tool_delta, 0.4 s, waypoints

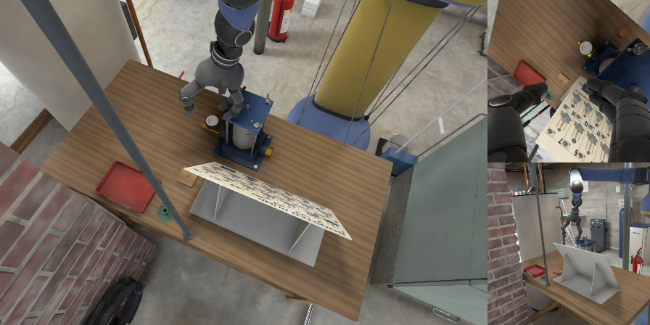R -56 636 445, -23 97 -5, 96 24 17, 74, tips 0 -50 176, 15 42 178, -15 51 178. Base. Camera 900, 5 91 42, 100 -6 0

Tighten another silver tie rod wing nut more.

R493508505503497489519i500551492m500490500 B500500500
